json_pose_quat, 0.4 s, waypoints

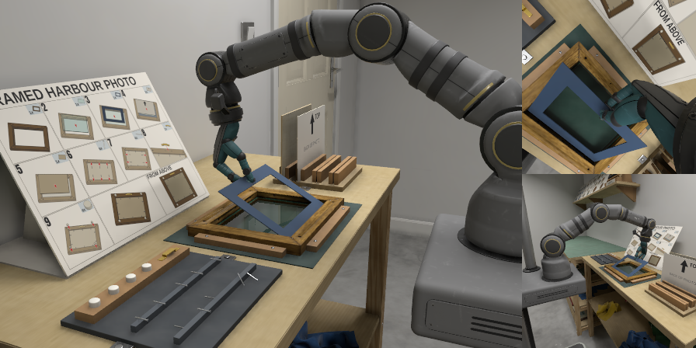R 514 -40 78, -75 1 -67, 67 0 -75, 0, tips 12 36 104, 18 43 105, 1 44 105. Base. Camera 114 805 352, 39 -88 -27, -91 -40 0
{"arm": {"position": [0.514, -0.040, 0.078], "rotation": [0.293, -0.645, -0.645, 0.285], "gripper": 0.000, "thumb": [0.012, 0.036, 0.104], "index": [0.018, 0.043, 0.105], "middle": [0.001, 0.044, 0.105]}, "base": [0.000, 0.000, 0.000]}

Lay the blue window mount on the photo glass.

{"arm": {"position": [0.526, -0.040, 0.044], "rotation": [0.304, -0.640, -0.641, 0.296], "thumb": [0.016, 0.067, 0.085], "index": [0.016, 0.021, 0.092], "middle": [0.004, 0.031, 0.097]}}
